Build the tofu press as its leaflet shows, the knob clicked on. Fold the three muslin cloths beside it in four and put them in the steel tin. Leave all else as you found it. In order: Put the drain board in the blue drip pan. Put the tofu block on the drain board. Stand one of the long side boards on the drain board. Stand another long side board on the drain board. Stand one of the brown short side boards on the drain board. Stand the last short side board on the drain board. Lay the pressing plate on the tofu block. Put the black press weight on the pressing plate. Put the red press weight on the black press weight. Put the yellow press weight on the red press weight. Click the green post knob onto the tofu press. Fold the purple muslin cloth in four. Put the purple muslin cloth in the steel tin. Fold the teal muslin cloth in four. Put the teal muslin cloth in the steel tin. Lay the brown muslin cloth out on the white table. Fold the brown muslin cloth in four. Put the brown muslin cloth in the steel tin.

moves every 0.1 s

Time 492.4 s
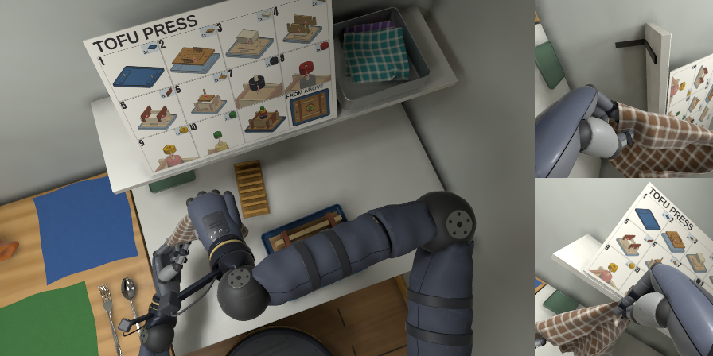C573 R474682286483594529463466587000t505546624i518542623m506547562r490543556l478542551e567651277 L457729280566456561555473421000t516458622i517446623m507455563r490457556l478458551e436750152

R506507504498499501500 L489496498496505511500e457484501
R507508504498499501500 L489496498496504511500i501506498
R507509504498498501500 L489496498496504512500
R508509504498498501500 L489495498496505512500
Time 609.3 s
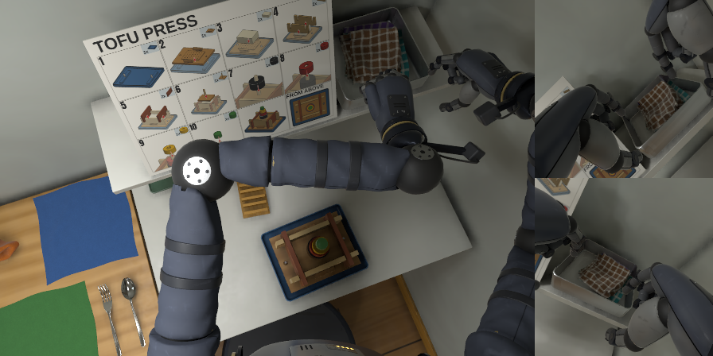C573 R583672346476596514471479593037t515511625i515583625m506544574r490540566l478539559e633693276 L555672339492589545503546411037t515489625i515417626m506456574r490460566l479461559e478645294

R507512479498502499500 L489512480497505499500i500494500
R506514481498503499500 L486513483496506499500
R506515482498503499500 L485514485496506499500
R507516482498503499500 L485515485496506499500
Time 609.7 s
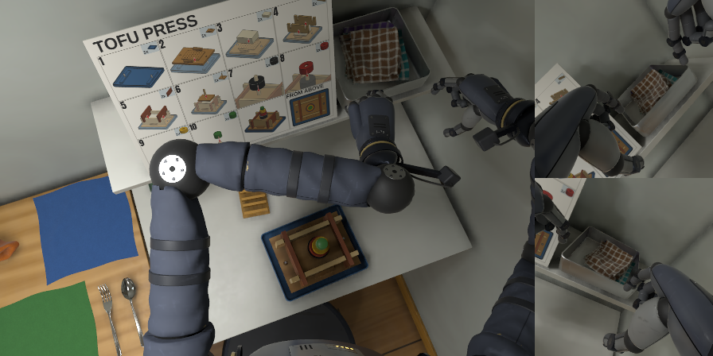C573 R587679336478597513475482595047t515504624i516589625m506544574r490540566l478539559e638697270 L549678331498591541495541409047t515496624i515411626m506456574r490460566l479461559e469649295

R508516482498504499500 L485515485496506499500e476506500
R508516482498504499500 L485515484496506499500
R507515482498503499500 L485514484497506499500
R506516483498503499500 L485514485497505498500
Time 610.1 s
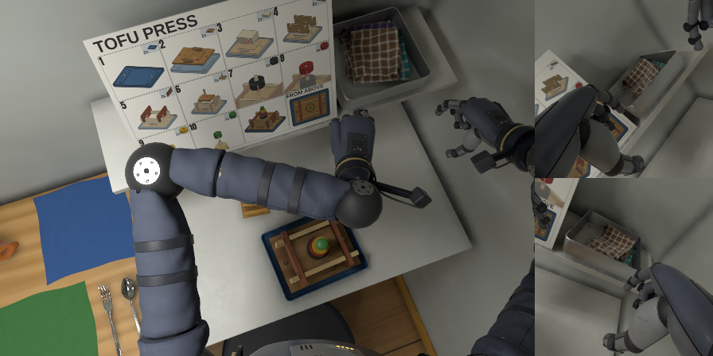C573 R590685329479597512479484597047t515504624i516589625m506544574r490540566l478539559e643701262 L544684325502593537488537408047t515496624i515411626m506456574r490460566l479461559e459652295

R505517485498503499500 L484515486496505499500
R504518489498503499500 L482516487495504500500
R502519493499503499500 L481517488495503500500
R500520495500502499500 L481518488494502501500
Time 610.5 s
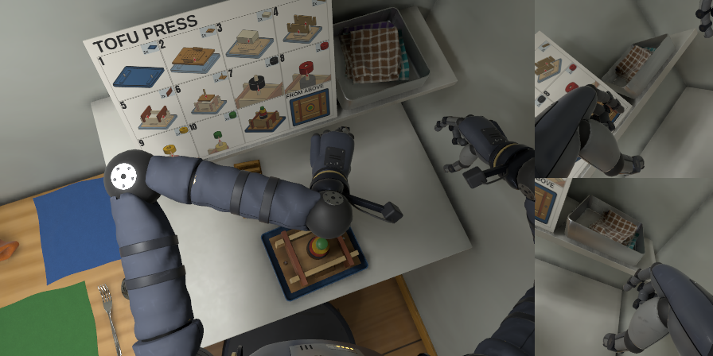C573 R592694324482598511484486598047t515504624i516589625m506544574r490540566l478539559e647705255 L535692318506595530483531406047t515496624i515411626m506456574r490460566l479461559e449657294

R498521497500501498500 L480518488494502502500
R499521498500501498500 L480518489494502501500e479506493
R499521497500502499500 L479518489494501501500e477508493
R498521497500502499500 L479518489494501501500e479508492
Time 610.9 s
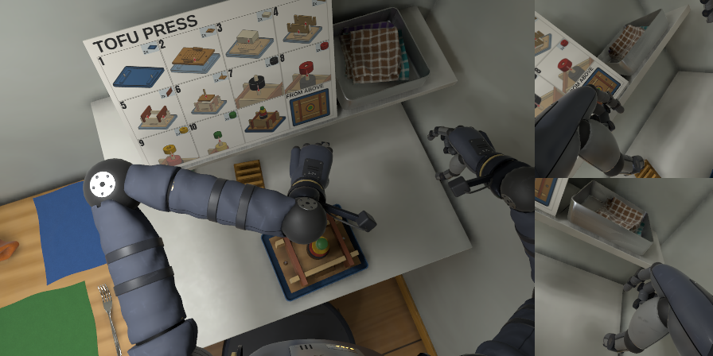C573 R591703323484598511486486598047t515504624i516589625m506544574r490540566l478539559e647709250 L526700313504598522480522404047t515496624i515411626m506456574r490460566l479461559e440661292

R498521498500502498500 L480518489494501502500e479508492
R499521498 L480518489494502502500
R499521498500501499500 L480518489494502501500
R498521497501502499500 L479518489495501501500
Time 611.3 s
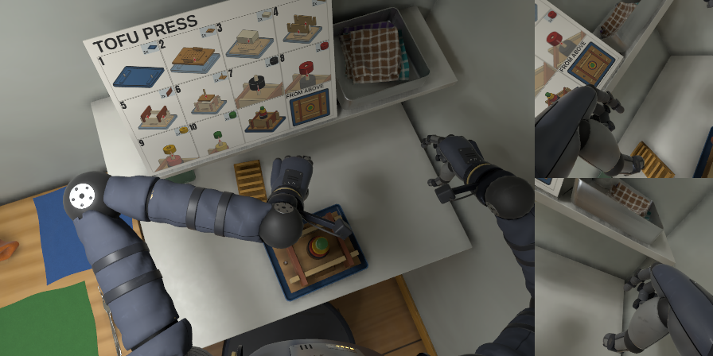C573 R591712322486598512488486598047t515504624i516589625m506544574r490540566l478539559e648713246 L518708308503599513478514403047t515496624i515411626m506456574r490460566l479461559e431665287

R498521497501502498500 L479518488495501502500
R499520497500501498500 L480518489494501502500
R499520498500501499500 L481517490494501501500
R499519498500502499500 L483516491495501501500
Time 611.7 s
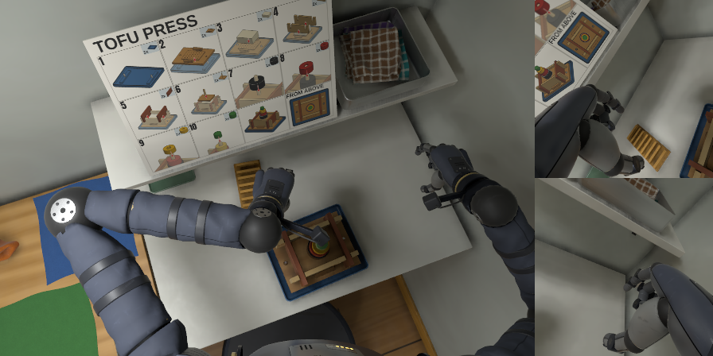C573 R590720321488598513489486598047t515504624i516589625m506544574r490540566l478539559e648716241 L510715303501600506476506403047t515496624i515411626m506456574r490460566l479461559e422670282

R499516498 L485514492496501501500
R499512498500501499500 L488510493497501501500
R499510499 L490508494497501501500
R499506500 L493506496
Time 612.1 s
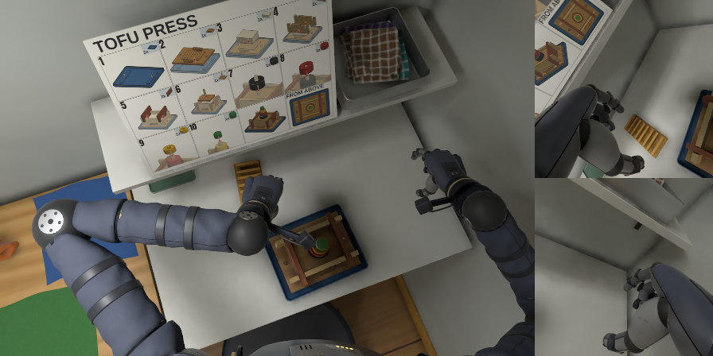C573 R590726320490599513491486599047t515504624i516589625m506544574r490540566l478539559e647718238 L504720300500600501475500403047t515496624i515411626m506456574r490460566l479461559e417672277

R500504500 L496504498
hold
hold
hold
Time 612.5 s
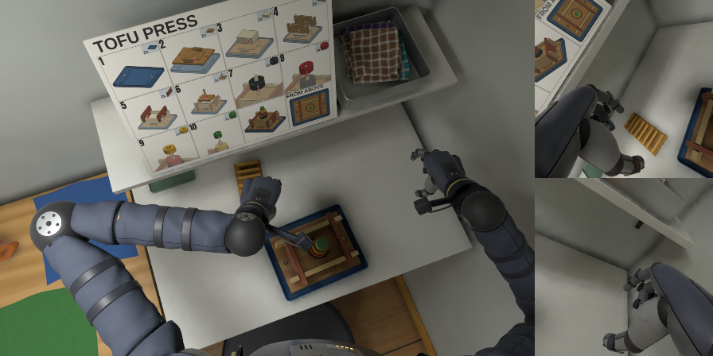C573 R590727320490599513491486599047t515504624i516589625m506544574r490540566l478539559e647719238 L503720299500600500474500403047t515496624i515411626m506456574r490460566l479461559e415673276

hold
hold
hold
hold
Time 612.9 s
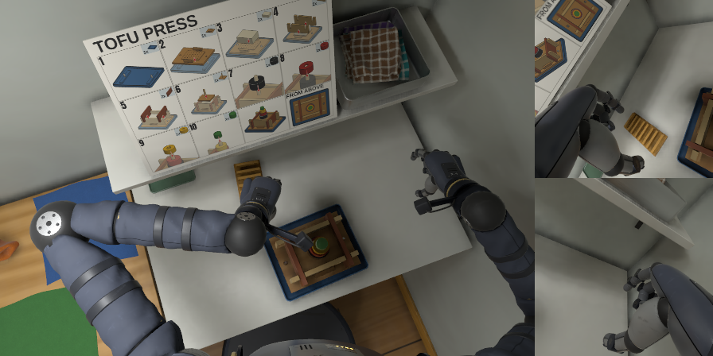C573 R590727320490599513491486599047t515504624i516589625m506544574r490540566l478539559e647719238 L503720299500600500474500403047t515496624i515411626m506456574r490460566l479461559e415673276

hold
hold
hold
hold
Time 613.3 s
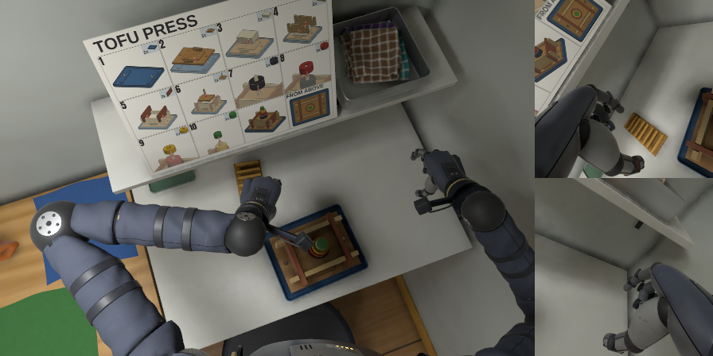C573 R590727320490599513491486599047t515504624i516589625m506544574r490540566l478539559e647719238 L503720299500600500474500403047t515496624i515411626m506456574r490460566l479461559e415673276

done
